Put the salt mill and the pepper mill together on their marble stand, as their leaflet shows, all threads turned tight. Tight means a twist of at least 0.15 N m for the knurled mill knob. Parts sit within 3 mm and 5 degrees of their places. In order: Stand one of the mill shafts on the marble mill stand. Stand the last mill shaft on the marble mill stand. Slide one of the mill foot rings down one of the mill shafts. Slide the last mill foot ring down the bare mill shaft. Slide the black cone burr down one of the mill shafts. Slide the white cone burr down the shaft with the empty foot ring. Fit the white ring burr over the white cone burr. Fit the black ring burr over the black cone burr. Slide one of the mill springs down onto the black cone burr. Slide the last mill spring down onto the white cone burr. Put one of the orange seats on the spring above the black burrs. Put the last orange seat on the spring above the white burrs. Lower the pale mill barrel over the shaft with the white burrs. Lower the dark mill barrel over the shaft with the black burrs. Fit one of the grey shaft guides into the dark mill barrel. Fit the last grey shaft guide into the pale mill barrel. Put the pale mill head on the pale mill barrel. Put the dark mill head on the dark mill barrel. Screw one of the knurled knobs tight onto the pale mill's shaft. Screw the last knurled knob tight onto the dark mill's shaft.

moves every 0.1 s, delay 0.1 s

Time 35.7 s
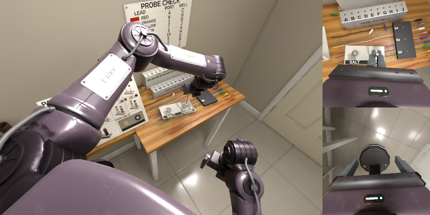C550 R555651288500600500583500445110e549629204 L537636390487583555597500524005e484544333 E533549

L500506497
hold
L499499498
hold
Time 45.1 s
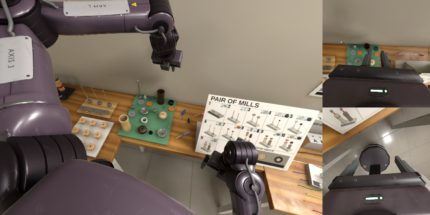C550 R557651288500600500583500445110e551629203 L511592385516583554596500473026e431526329 E533549

B495511520
B498505509
hold
hold
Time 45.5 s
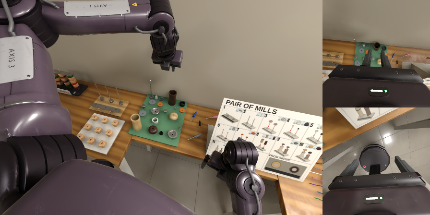C550 R556651288500600500583500445110e550629204 L511592386515583554596500473026e430526329 E533549

hold
hold
hold
hold
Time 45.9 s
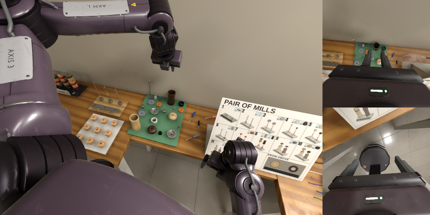C550 R556651288500600500583500445110e549629204 L510592386515583554596500473026e429526329 E533549

hold
hold
L497504503500501500500
L491510508
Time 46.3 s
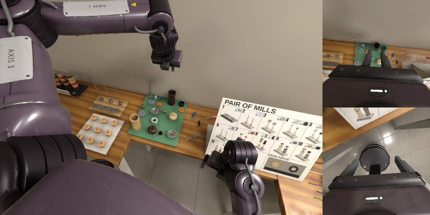C550 R556651288500600500583500445110e549629204 L509593387516583554596500472026e428527329 E533549

L484519516500502500500
L479526524500504500500
L476530528500505500500
L475532529500505500500
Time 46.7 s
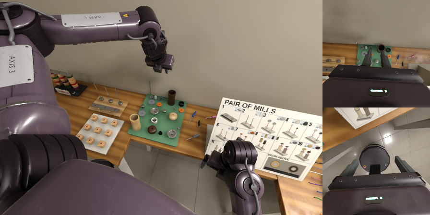C550 R556651288500600500583500445110e550629204 L501604397518583552594500467026e422534329 E533549

L474533530501505500500e489522500
L475532530501505500500e491523500
L476530527501504499500e495520501
L478527524500504499500e499515502
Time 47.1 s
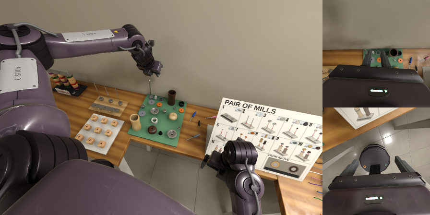C550 R556651288500600500583500445110e550629203 L490619410522583551592500461026e418543329 E533549

L483520519500504500500
L489514513
L494508506501501500500
L497503503
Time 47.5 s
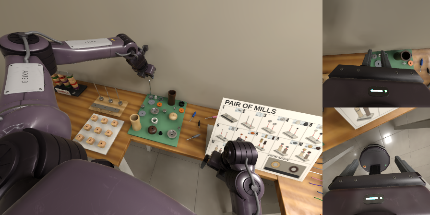C550 R556651288500600500583500445110e550629203 L485626417524583550590500457026e419546329 E533549

hold
hold
hold
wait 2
L501506498
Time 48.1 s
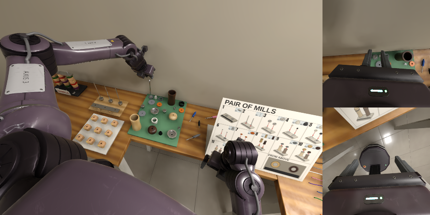C550 R556651288500600500583500445110e550629203 L484627418524583551590500457026e419546329 E533549

L501516498
L501526498
L501532498
L500530498
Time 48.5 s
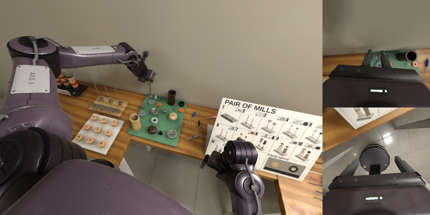C550 R556651288500600500583500445110e550629203 L484638418524583550590500457026e421550331 E533549

L500523498
L500513498e504510503
L500506498
L499502499
